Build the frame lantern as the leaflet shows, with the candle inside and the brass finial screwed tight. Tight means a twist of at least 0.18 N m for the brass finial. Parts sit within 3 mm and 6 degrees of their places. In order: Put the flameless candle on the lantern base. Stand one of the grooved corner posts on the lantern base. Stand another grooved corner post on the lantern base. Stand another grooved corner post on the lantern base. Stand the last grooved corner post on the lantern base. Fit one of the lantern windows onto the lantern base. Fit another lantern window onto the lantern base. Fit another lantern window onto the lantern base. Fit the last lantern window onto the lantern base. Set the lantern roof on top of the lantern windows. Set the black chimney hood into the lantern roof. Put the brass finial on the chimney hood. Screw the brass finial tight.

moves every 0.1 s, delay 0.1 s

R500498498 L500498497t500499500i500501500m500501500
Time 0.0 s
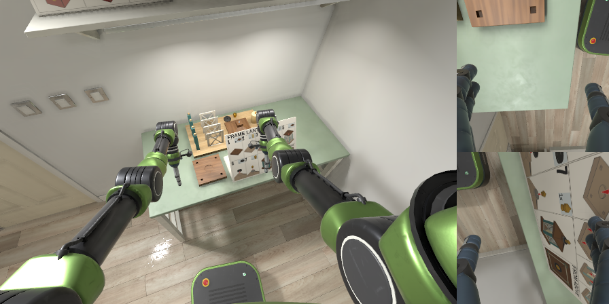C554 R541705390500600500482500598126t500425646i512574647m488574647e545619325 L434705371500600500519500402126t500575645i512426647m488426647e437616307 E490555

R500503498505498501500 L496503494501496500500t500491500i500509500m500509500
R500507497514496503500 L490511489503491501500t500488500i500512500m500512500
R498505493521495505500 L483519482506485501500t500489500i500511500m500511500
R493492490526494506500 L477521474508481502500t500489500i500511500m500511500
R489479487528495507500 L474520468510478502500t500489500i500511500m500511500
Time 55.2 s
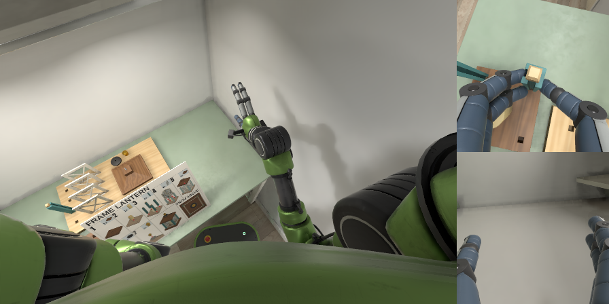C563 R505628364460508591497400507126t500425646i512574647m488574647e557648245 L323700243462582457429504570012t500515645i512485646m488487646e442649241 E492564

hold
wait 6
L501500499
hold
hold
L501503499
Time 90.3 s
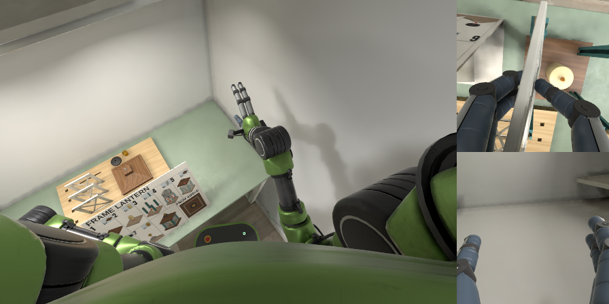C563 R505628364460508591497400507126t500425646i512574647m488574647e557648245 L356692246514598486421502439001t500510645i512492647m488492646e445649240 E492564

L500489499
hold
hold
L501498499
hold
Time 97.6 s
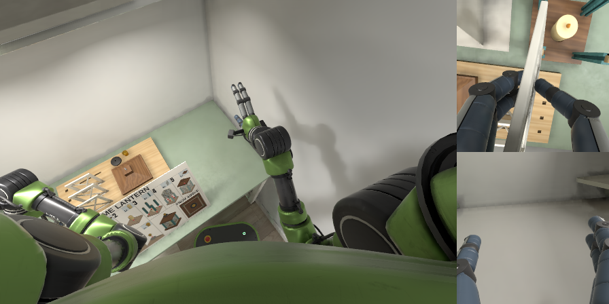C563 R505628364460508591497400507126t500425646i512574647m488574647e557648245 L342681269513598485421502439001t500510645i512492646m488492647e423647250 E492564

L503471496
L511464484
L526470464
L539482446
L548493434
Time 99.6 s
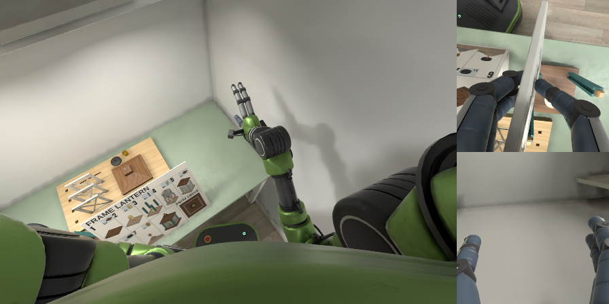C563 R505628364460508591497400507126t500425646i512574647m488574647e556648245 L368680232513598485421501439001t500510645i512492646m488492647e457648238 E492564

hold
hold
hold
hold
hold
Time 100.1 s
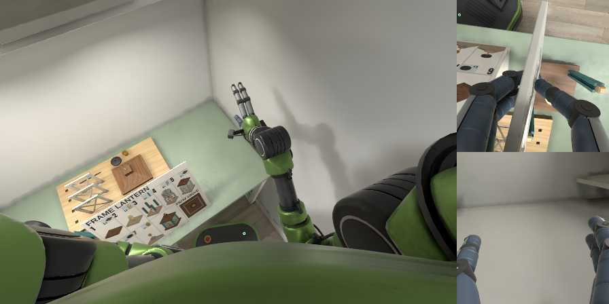C563 R505628364460508591497400507126t500425646i512574647m488574647e556648245 L367680234513598485421501439001t500510645i512492646m488492647e456648238 E492564

hold
hold
hold
hold
hold
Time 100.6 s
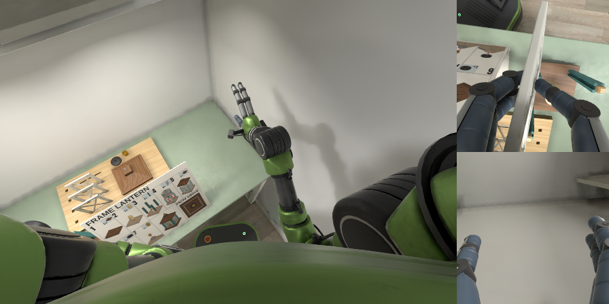C563 R505628364460508591497400507126t500425646i512574647m488574647e557648245 L367680234513598485421501439001t500510645i512492646m488492647e456648238 E492564

hold
hold
hold
hold
L501489499
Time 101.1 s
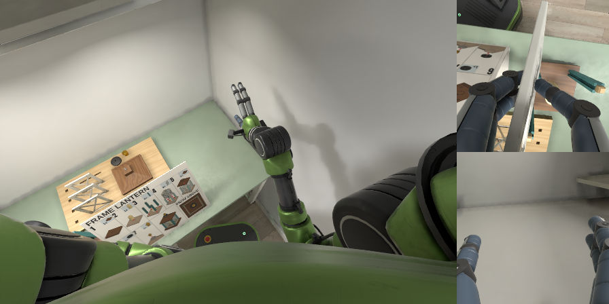C563 R505628364460508591497400507126t500425646i512574647m488574647e556648245 L367680234513598485421501439001t500510645i512492646m488492647e456648238 E492564

L499480499501500500500
L486477496505499503500
L471483494510498506500
L450493491516497510500
L435501489521496513500
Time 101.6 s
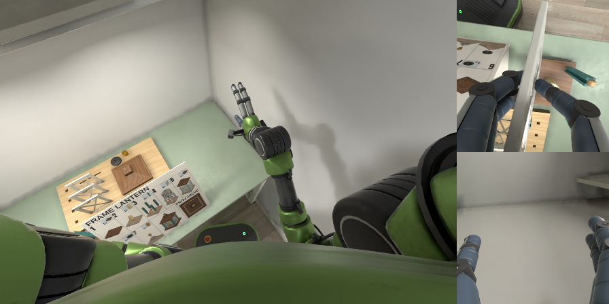C563 R505628364460507591497400507126t500425646i512574647m488574647e556648245 L364675233511599489421502439001t500510645i512492646m488492647e452649239 E492564

L424507488523495515500
L420511487523494515500
L420519489522493516500
L424529490522492516500
L432543493521491517500
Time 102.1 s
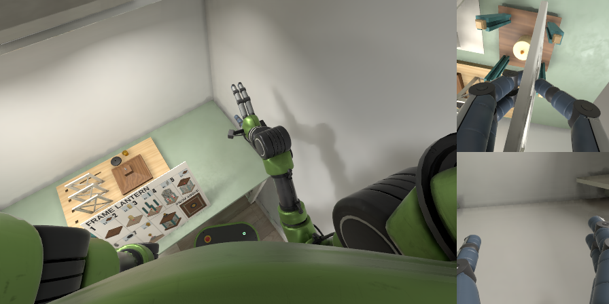C563 R505628364460508591497400507126t500425646i512574647m488574647e557648245 L336678229493598518424506435001t500510645i512492646m488492647e434649240 E492564

L441555495521490517500
L448564497520489517500
L454569499519488516500
L458569499517488516500
L463565500515489514500
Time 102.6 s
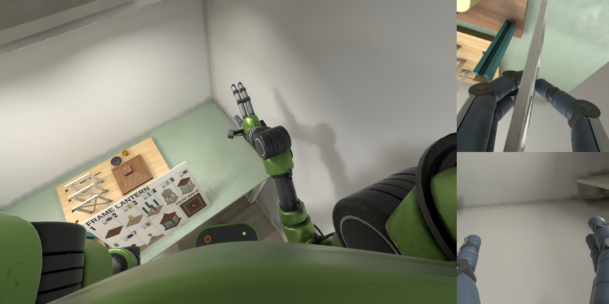C563 R505628364460508591497400507126t500425646i512574647m488574647e557648245 L310698228470586541432510428001t500510645i512492646m488492647e424647237 E492564

L470553500512491512500
L479540500509493509500
L489530500
L496523500
L500517500
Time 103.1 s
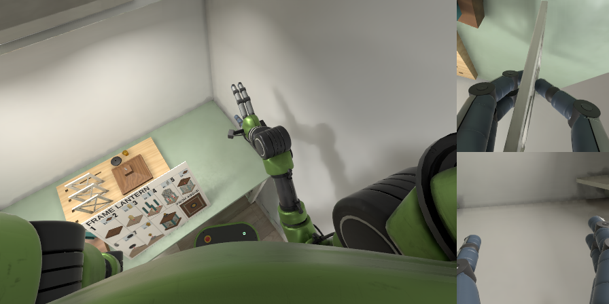C563 R505628364460508591497400507126t500425646i512574647m488574647e557648246 L298718228453573550438513422001t500510645i512492646m488492647e414645234 E492564

L501513500
L501509500500500501500
L500507500
hold
hold
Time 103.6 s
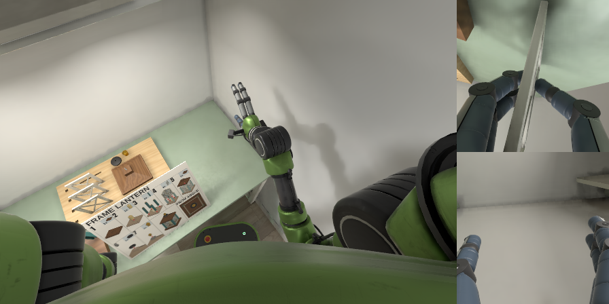C563 R505628364460508591497400507126t500425646i512574647m488574647e557648245 L298724228451572550439512422001t500510645i512492646m488492647e411644233 E492564

L502500500
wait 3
Lt500491496i500507497m500508496
Lt500497499i500502499m500503499
Lt500501500i500499500m500499500
Lt500502500i500498500m500498500
Lt500503500i500497500m500497500
Lt500504500i500496500m500496500
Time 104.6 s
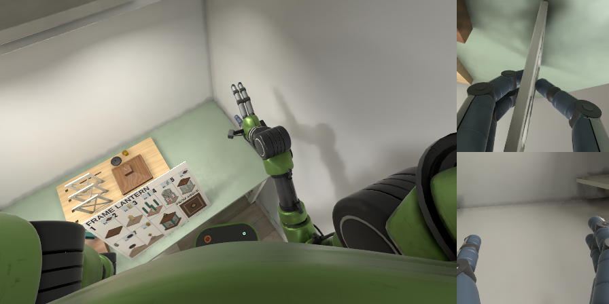C563 R505628364460508591497400507126t500425646i512574647m488574647e557648245 L298724228451572550439512422004t500512646i512491647m488490647e410643233 E492564

hold
Li500497500
L501498499
L503491498499500500500m500499500
L505482496498500498500
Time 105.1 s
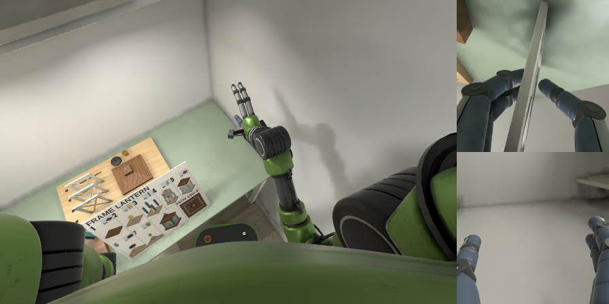C563 R505628364460508591497400507126t500425646i512574647m488574647e557648245 L298724228451572550439512422012t500516646i512486647m488486647e411644233 E492564

L506475496493500493500
L505471497488500488500
L504473498483499484500
L502475498480499482500
L501477498479498481500
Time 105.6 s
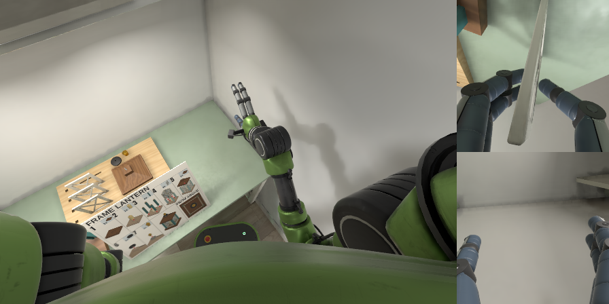C563 R505628364460507592497400507126t500425646i512574647m488574647e557648245 L300716227461583540440510421013t500516646i512486647m488486647e414645235 E492564

L501478499479498480500
L501478499479497479500
L501478499480497479500
L501479500481497480500
L501481500483498482500
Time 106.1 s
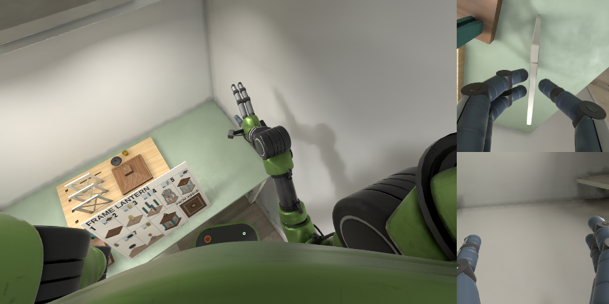C563 R505628364460508591497400507126t500425646i512574647m488574647e557648245 L300708226486598513445503417013t500516646i512486647m488486647e405642238 E492564

L501487500488499487500
L501492500
hold
L502498499499500499500
hold
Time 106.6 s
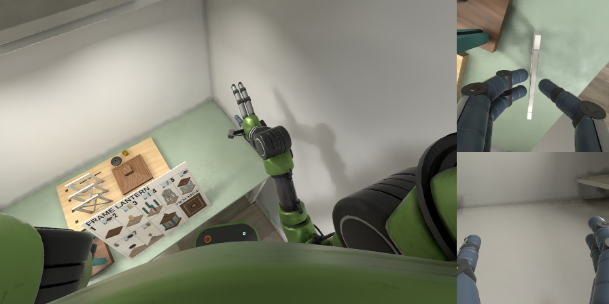C563 R505628364460508591497400507126t500425646i512574647m488574647e557648245 L301704226500600501446500416013t500516646i512486647m488486647e397637240 E492564

L501499499
L502499499
L506499497
L510498494500499500500
L510499494
L507498495
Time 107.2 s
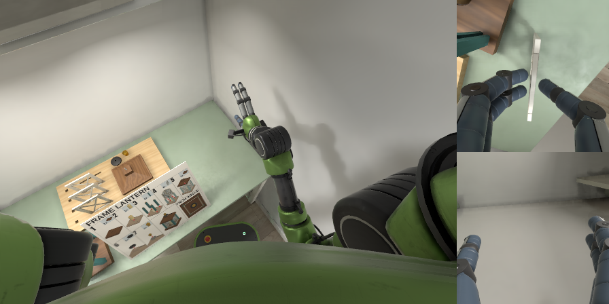C563 R505628364460508591497400507126t500425646i512574647m488574647e557648245 L302704225500600500446500416013t500516646i512486647m488486647e398638240 E492564

hold
hold
hold
hold
Lt500495500i500505500m500506500
hold
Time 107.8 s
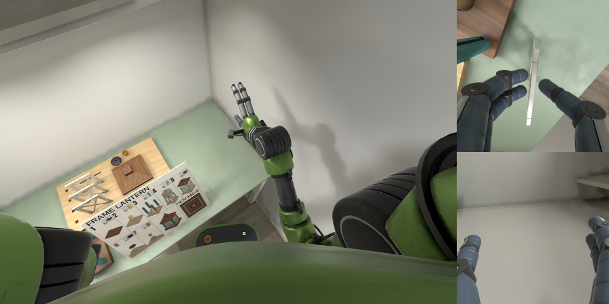C563 R505628364460508591497400507126t500425646i512574647m488574647e557648245 L304704224500600500447500415013t500516646i512486647m488486647e399639240 E492564

Lt500495500i500505500m500506500
Lt500495500i500505500m500506500
Lt500499500i500505500m500501500
Lt500497498i500502499m500504498
Lt500491496i500505497m500507496
Lt500486493i500508495m500510495
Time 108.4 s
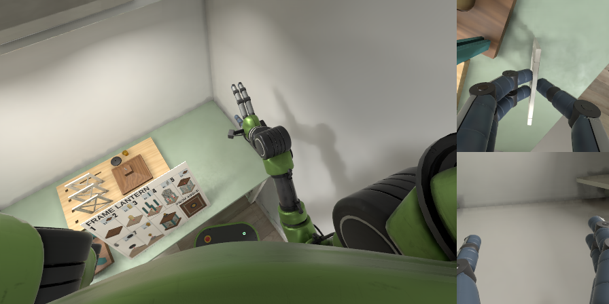C563 R505628364460508591497400507126t500425646i512574647m488574647e557648245 L304704224500600500447500415003t500511646i512491647m488492647e399639240 E492564

L501493499i500510496m500510496
L501482499i500510496m500510496
L504467500500501500500
L509453502500502500500m500511495
L519441505501504500500
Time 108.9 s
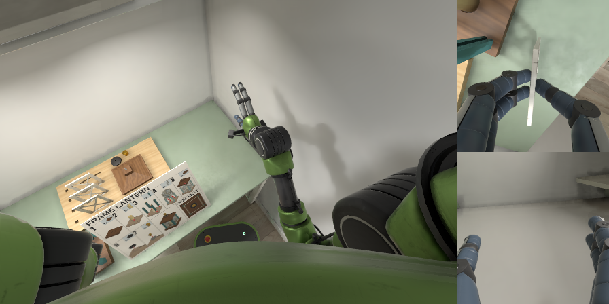C563 R505628364460508591497400507126t500425646i512574647m488574647e557648245 L304698224500600500446500416001t500509645i512491647m488492647e400639240 E492564

L528432508502505500500
L537428510502507500500
L543426512502508500500
L548428514502509500500
L554433517502511500500
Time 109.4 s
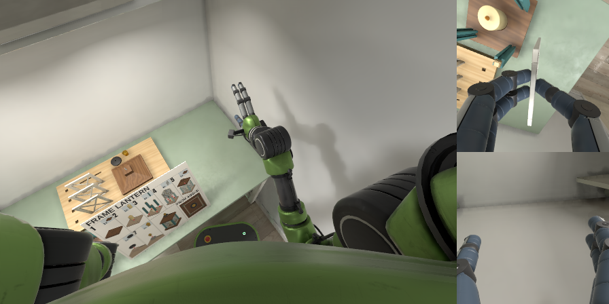C563 R505628364460507592497400507126t500425646i512574647m488574647e557648245 L315672228499600502440501420001t500509645i512491647m488492647e408643241 E492564

L561445522502512499500
L569463526502514497500
L573481530502514496500
L573496530502515495500
L565504527501513495500
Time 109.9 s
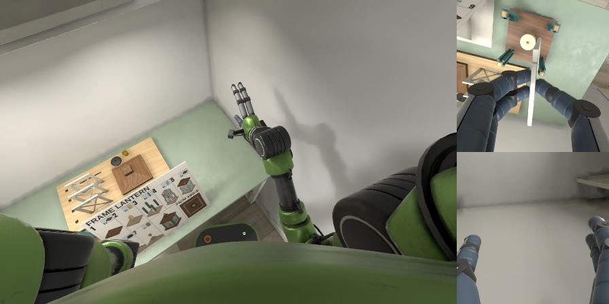C563 R505628364460508592497400507126t500425646i512574647m488574647e557648245 L340655238501600504427503431001t500509645i512491647m488492647e421647242 E492564

L552506522501510496500
L535505514501507497500
L519503508
hold
hold
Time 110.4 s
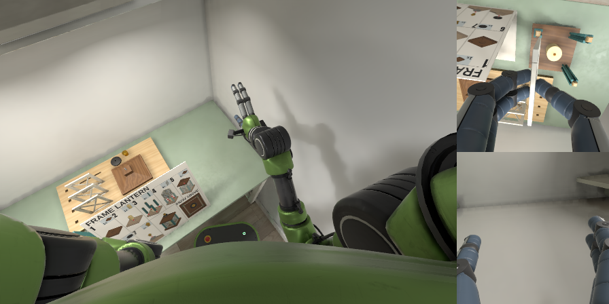C563 R505628364460508591497400507126t500425646i512574647m488574647e556648245 L356657245505600504420507440001t500509645i512491647m488492647e436649242 E492564

L501500499
hold
hold
L502503499501501499500
L502507498502503498500
L501511498t500489495i500511495
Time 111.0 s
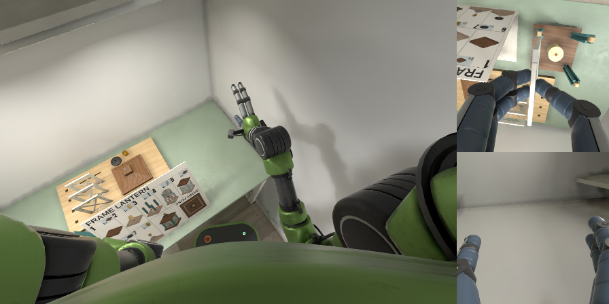C563 R505628364460508591497400507126t500425646i512574647m488574647e557648245 L356658245506600505420508441001t500509645i512491647m488492647e437649242 E492564

L501513498
L501510499
hold
hold
hold
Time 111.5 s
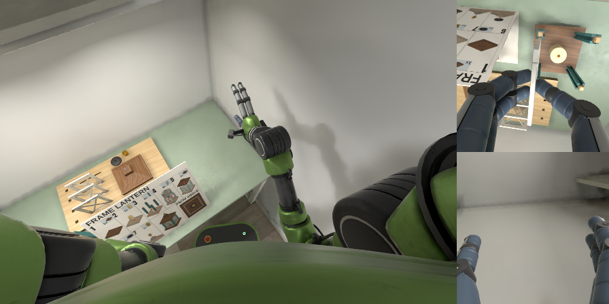C563 R505628364460508591497400507126t500425646i512574647m488574647e557648245 L357662245508600506419510443001t500509645i512491646m488492647e439649241 E492564

hold
L501500499
L501501499
L501503499
L501504499
L501504499
L501503499
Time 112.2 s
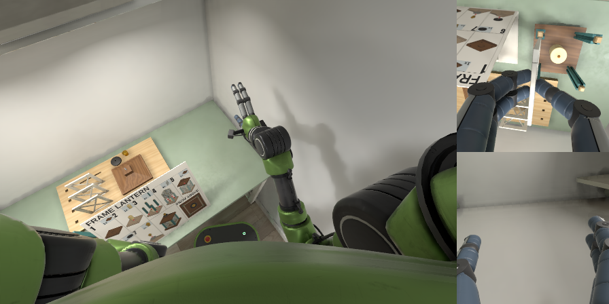C563 R505628364460508591497400507126t500425646i512574647m488574647e557648245 L357663245508600506419510443001t500509645i512491646m488492647e440649241 E492564

L501502499
hold
hold
hold
L501509499
L501520499
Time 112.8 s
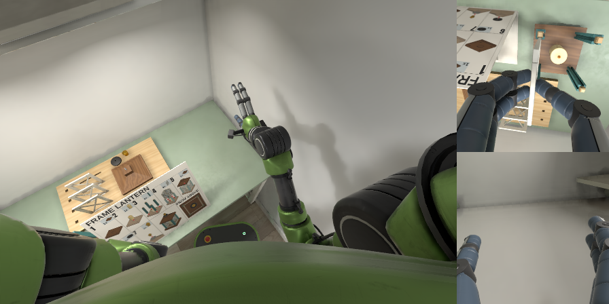C563 R505628364460508591497400507126t500425646i512574647m488574647e557648245 L357664245508600506419510443001t500509645i512491646m488492647e441649241 E492564

L501533499
L501541499
L501546500
L501549500
L501549500
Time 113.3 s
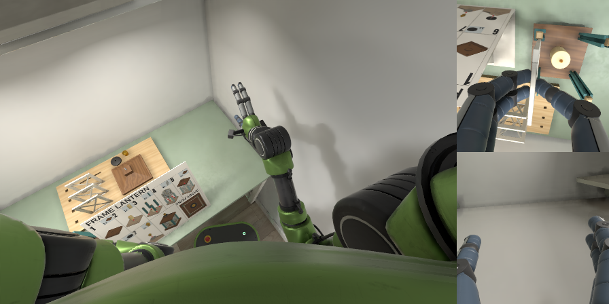C563 R505628364460508591497400507126t500425646i512574647m488574647e557648245 L356676245508599506419510443001t500509645i512491646m488492647e446649240 E492564

L501547499
L501539499
L501531499
L501523499
L501517500
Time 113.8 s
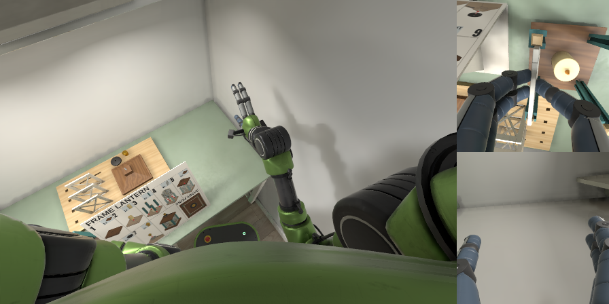C563 R505628364460508591497400507126t500425646i512574647m488574647e557648245 L356693245508599506419510443001t500509645i512491646m488492647e451649239 E492564

L501511500
hold
Lt500490496i500511495
hold
hold
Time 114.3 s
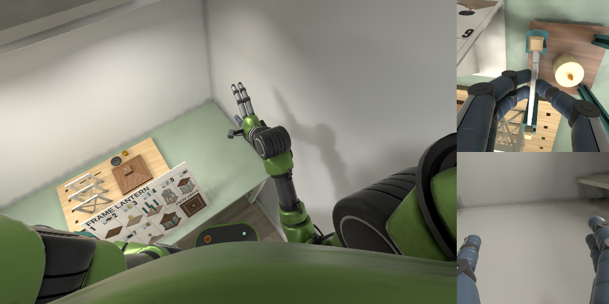C563 R505628364460508591497400507126t500425646i512574647m488574647e556648245 L357698245508600506419510443001t500510645i512492646m488492647e452649239 E492564

L500499499t500495498i500506498m500506498
L500498499t500499500i500500501m500500501
Lt500501500i500498500m500498500
L500496499t500502499i500497499m500497499
L501487499t500504499i500497499m500497499
L500477500500498500500t500508500i500493500m500492500
L497473503502487497500t500506501m500493500
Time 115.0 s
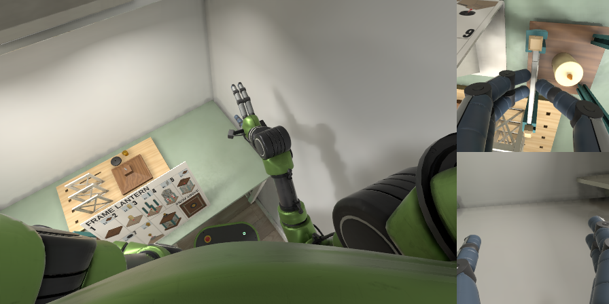C563 R505628364460508591497400507126t500425646i512574647m488574647e557648245 L356697245508600506419510443007t500513645i512488646m488489647e451649239 E492564

L493475508506474494500
L488481513512457492500
L483485517517444491500t500501500
L481488519522435492500
L480489520525431495500
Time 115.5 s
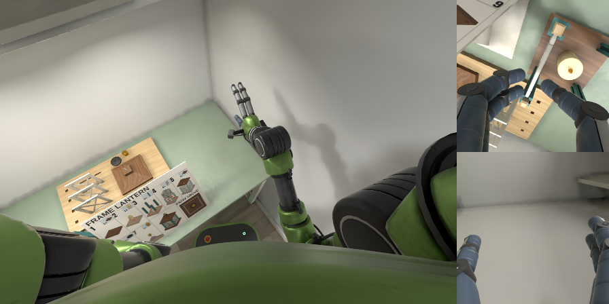C563 R505628364460508591497400507126t500425646i512574647m488574647e556648245 L353688249509598520446522419019t500519646i512482647m488482647e441649241 E492564

L482490520526430499500
L483490521525429503500
L484492523521428505500
L484495525517427506500
L485499528513427504500
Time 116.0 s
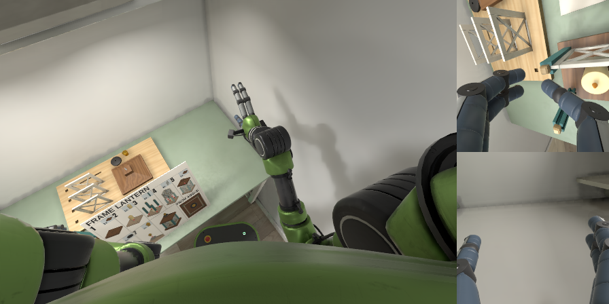C563 R505628364460508591497400507126t500425646i512574647m488574647e557648245 L345684259475585546530552420020t500519645i512482647m488482647e437649241 E492564

L487503529509427502500
L490506529507427499500
L494508528505427496500
L498510527504427492500
L501511527505427489500
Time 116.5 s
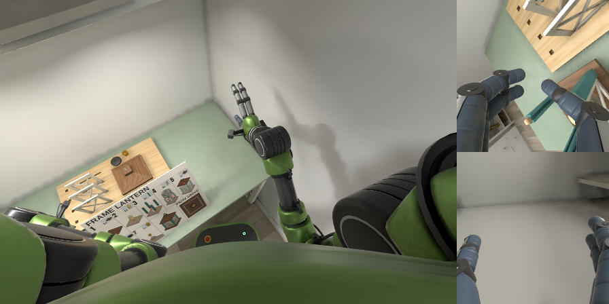C563 R505628364460508592497400507126t500425646i512574647m488574647e556648245 L338685270440579511578561486020t500519645i512482647m488482647e438649242 E492564

L503509525507427485500
L504507524510427482500
L505504522515428482500
L506502520519429483500
L506502519522429487500
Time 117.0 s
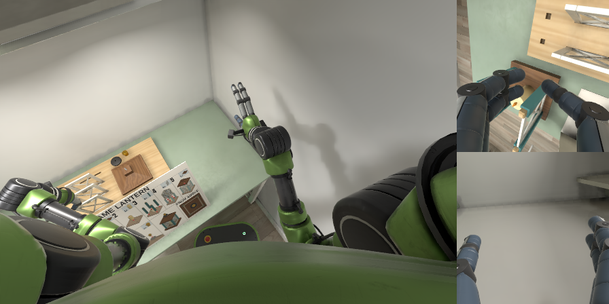C563 R505628364460508591497400507126t500425646i512574647m488574647e557648245 L339689279468590471561543567020t500519645i512482647m488482647e424647249 E492564

L506503519524429491500
L507504519524430496500
L507505518522433501500
L506504515518443504500
L505503512514456505500
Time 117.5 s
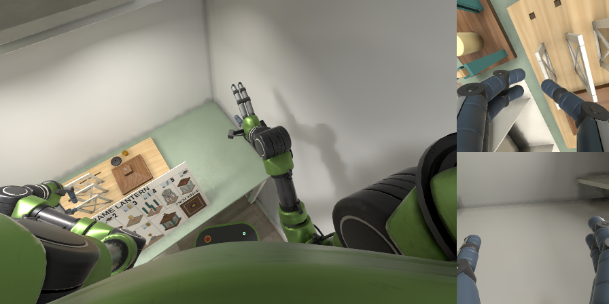C563 R505628364460508591497400507126t500425646i512574647m488574647e557648245 L342691287502599487479513597020t500519645i512482647m488482647e424647247 E492564

L504501507509472504500
hold
hold
hold
hold
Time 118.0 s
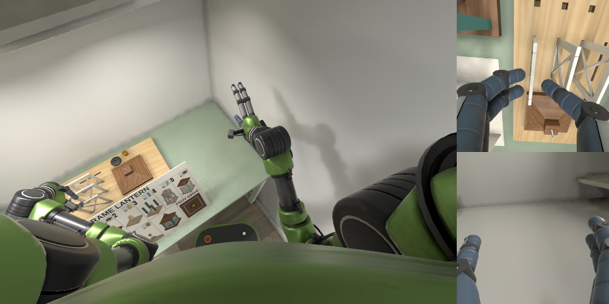C563 R505628364460508591497400507126t500425646i512574647m488574647e557648245 L343692291500600500442500581020t500519645i512482647m488482647e432649245 E492564

hold
L501510499
L501520499
L501528499
L501527499
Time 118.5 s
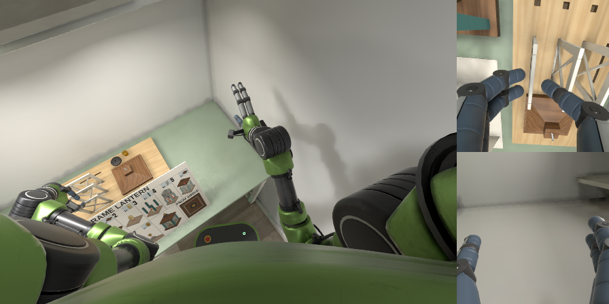C563 R505628364460508591497400507126t500425646i512574647m488574647e557648245 L343696291500600500442500581020t500519645i512482647m488482647e432649244 E492564

L501520498
hold
hold
L501500499
hold
